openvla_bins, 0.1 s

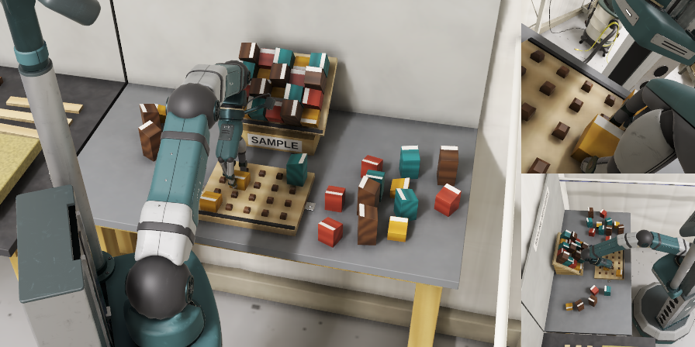R -53 8 1850, 19 78 60, -38 62 -69, 20, tips 17 23 124, 15 71 125, 7 45 63. Base. Camera 1270, -4 -75 -66

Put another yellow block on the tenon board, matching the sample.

128 127 127 128 128 128 19 128 120 130 127 136 130 128 128 128 128 128 128
